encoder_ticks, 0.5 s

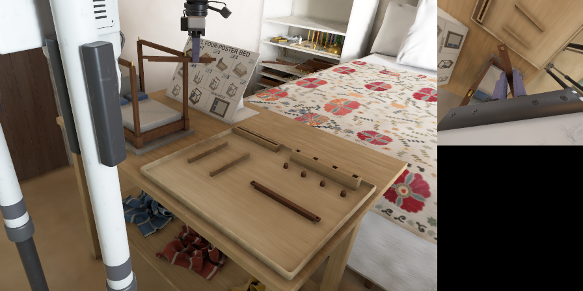R joints -64 110 76 113 66 94 4, 664 25 316, 0 0 -100, -83 -55 0, 13. Torso joints 666. Base. Camera -175 -510 571, 77 40 -49, 49 -87 5
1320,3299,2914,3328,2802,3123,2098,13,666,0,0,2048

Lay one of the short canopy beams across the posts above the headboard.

1226,3302,2927,3157,2825,3178,2172,6,666,0,0,2048
